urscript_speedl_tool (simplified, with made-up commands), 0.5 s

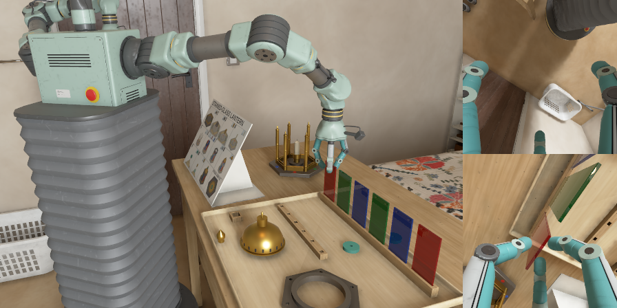R 285 449 1052, 0 100 0, -96 0 -28, 27, tips 0 -21 147, 18 10 146, -18 11 147. L -492 167 1589, 0 100 0, -11 0 -99, 142, tips 0 82 147, 71 -41 147, -71 -41 147. Base. Camera 1371, -1 35 93, 100 4 0

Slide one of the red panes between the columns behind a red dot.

right: speedl(in_tool([0.000, 0.000, 0.005, 0.00, 0.00, 0.00]), a=5)
right: rq_move(223)
right: set_thumb([0.000, 0.011, 0.000])
right: set_index([-0.007, -0.004, 0.000])
right: set_middle([0.009, -0.006, 0.000])
left: speedl(in_tool([0.000, 0.000, 0.000, 0.00, 0.00, 0.00]), a=5)
left: rq_move(0)
left: set_thumb([0.000, 0.000, 0.000])
left: set_index([0.000, 0.000, 0.000])
left: set_middle([0.000, 0.000, 0.000])
set_base([0.000, 0.000, 0.000])
